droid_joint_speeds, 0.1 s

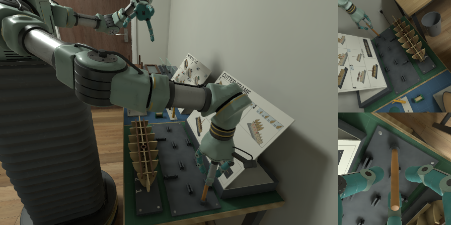R joints 71 57 -77 48 114 -96 -152, 521 -586 945, 0 0 -100, -99 16 0, 30, tips 0 -23 146, 20 12 147, -20 11 147. L joints 75 31 -45 92 -91 101 -165, 478 28 1272, -23 -83 -50, -96 28 -3, 142, tips 0 82 147, 71 -41 147, -71 -41 147. Torso joints 474. Base. Camera 249 -878 1367, 34 79 -51, 93 -36 7

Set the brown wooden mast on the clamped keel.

[-0.02, -0.01, 0.01, -0.02, -0.01, 0.02, -0.02, 0.85, 0.000, 0.000, 0.000, 0.000, 0.000, 0.000, 0.000, 0.000, 0.000, 0.00, 0.00, 0.00, 0.00, 0.00, 0.00, 0.00, 0.00, 0.000, 0.000, 0.000, 0.000, 0.000, 0.000, 0.000, 0.000, 0.000, 0.000, 0.000, 0.000, 0.00]
